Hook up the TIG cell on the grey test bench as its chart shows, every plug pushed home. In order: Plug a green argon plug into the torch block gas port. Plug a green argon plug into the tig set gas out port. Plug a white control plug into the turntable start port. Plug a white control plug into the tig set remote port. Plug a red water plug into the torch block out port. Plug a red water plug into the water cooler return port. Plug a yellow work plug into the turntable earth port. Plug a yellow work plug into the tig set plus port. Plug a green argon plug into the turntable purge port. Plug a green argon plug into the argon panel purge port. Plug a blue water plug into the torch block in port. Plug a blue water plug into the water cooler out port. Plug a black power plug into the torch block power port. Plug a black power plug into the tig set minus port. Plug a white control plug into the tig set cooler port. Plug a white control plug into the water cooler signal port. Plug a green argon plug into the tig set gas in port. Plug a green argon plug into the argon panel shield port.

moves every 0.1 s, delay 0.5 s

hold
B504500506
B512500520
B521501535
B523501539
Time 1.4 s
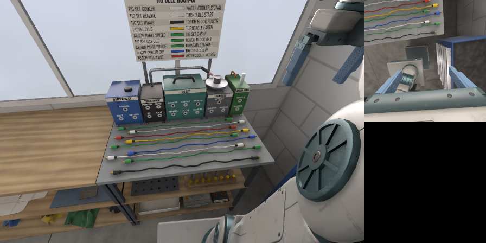C543 R578542322500600500600500509110e540523254 E496542

B517500527
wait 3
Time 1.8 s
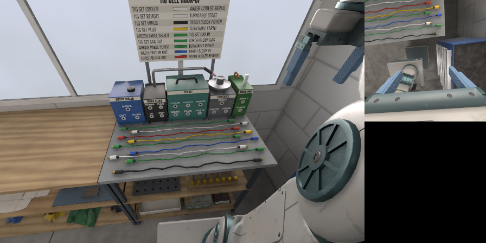C543 R578542322500600501600500509110e540523254 E495542

hold
hold
hold
E499499
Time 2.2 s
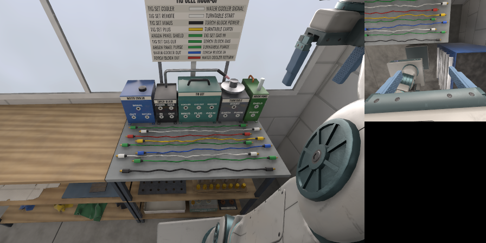C543 R578542322500600500600500509110e540523254 E496542

E490491
E478479
E472474
hold
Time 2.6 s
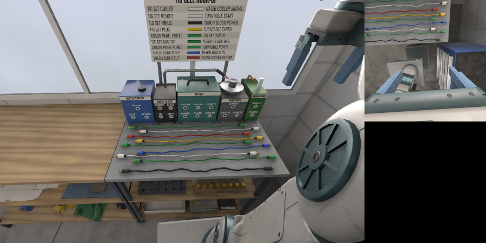C543 R578542322500600500600500509110e540523254 E496542

hold
hold
hold
hold
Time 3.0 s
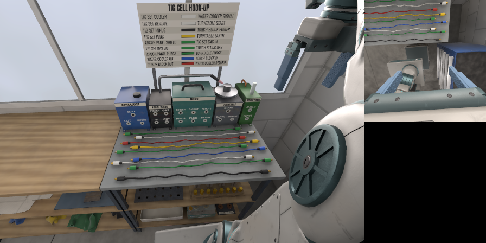C540 R572543326500600500599500516110e538525256 E492539

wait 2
R491510506500500500460
R480521512501500500460
R469531518504499501460
R463538522506498502460
R460543525508498502467
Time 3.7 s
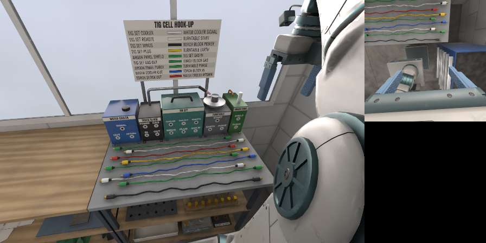C538 R567544328500600500598500520110e537525257 E489537

R457545528509498502500
R456545528509498503500
R455545528509498503500
R456546528510498503500
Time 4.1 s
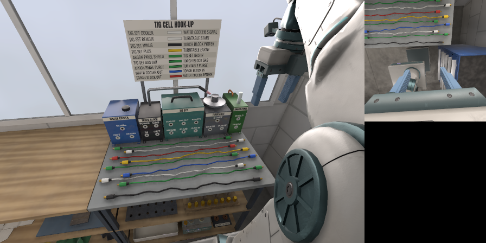C538 R556557336499600505598500521031e536526253 E489537

R456546528510497503500
R456545528510497502500
R456545528509498502500
R455545528510498503500
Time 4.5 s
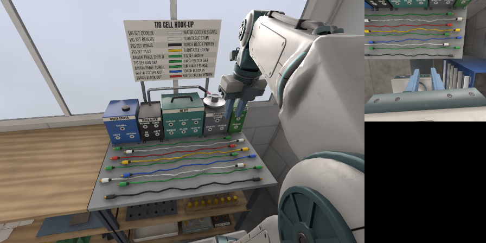C538 R538576347495598517597501524026e535526251 E489537

R456545528510497503500
R456545528510497503500
R456545528509498503500
R458543526508498503500
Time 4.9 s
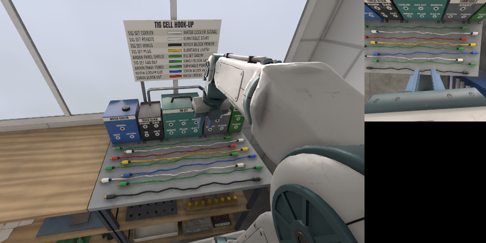C538 R519595359491595529596500527026e535526256 E489537

R462539524507498502500
R469531518505498501500
R477523513503499501500
R488513508
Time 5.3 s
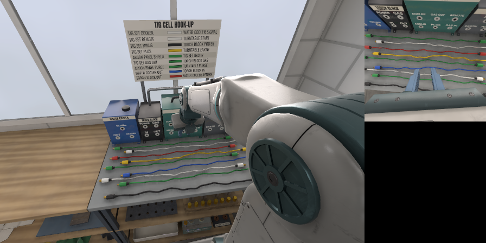C538 R503612369487591540595500530026e534525271 E489537

R496505503
hold
R500499500
R498500501500500500505
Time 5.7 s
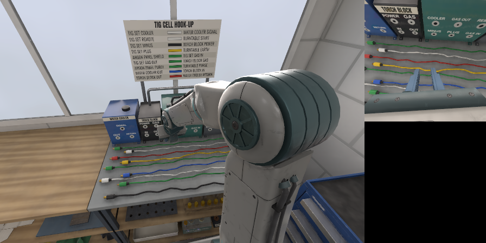C538 R487628378484587547595500533026e531528287 E489537

R488506505500498500500
R476512509500494500500
R462516511501487500500
R453517511501481500500
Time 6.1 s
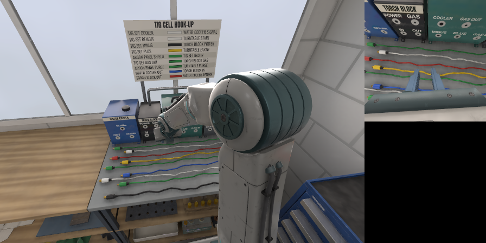C538 R486629379484587547595500532026e530529288 E489537

R447515508502477500500
R443512505502475499500
R441507499502475499500
R441504496502475500500e497520534
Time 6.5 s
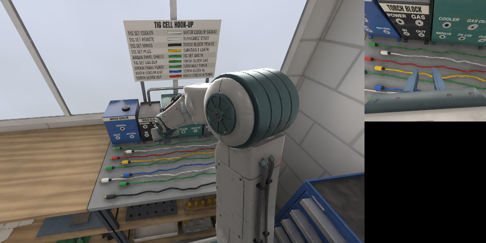C538 R479633382481587546592500538031e527531296 E489537

R441502496502475500500
R442503498501475500500
R442508502501475500500
R447514509502476500500
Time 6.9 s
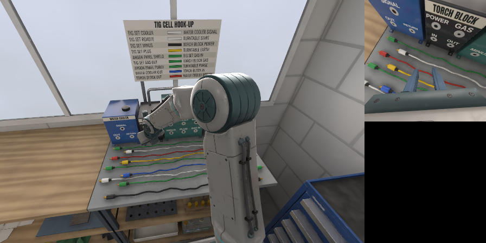C538 R456638384468586539574497567031e523538311 E489537

R459523517502480500500
R472530522501485501500
R485529523
R494524520500498500500
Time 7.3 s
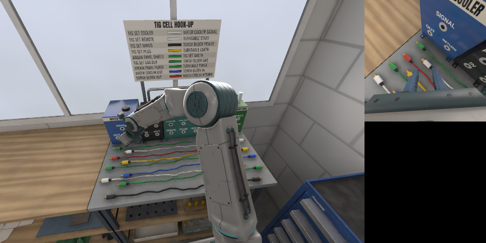C538 R428641383455586525541495591031e520550327 E489537

R497513510
hold
hold
hold
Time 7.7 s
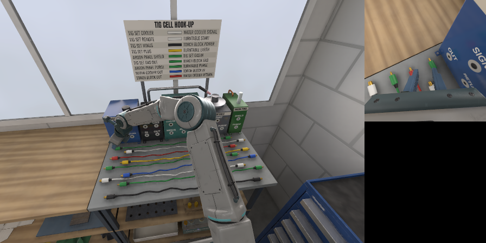C538 R415650390450585516520494598031e514569341 E489537

R499502503504494501500
R497505506507488501500
R497509506506489500500
R498511502503494500500
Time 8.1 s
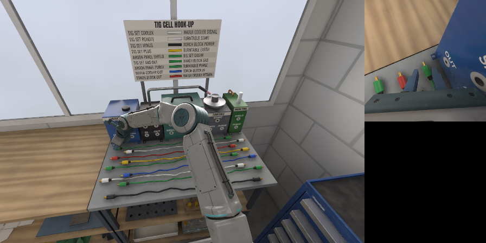C538 R414655394451586515519494598031e512573343 E489537

R499508500
hold
hold
hold
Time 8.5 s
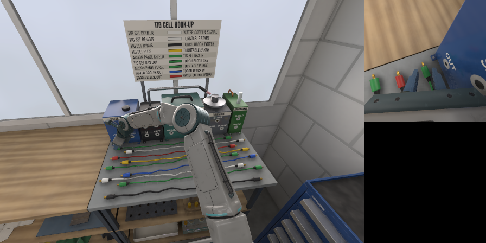C538 R413656395448584515509488599031e513576345 E489537

R500500500
R500502500500499500500
R500504500
R501505501
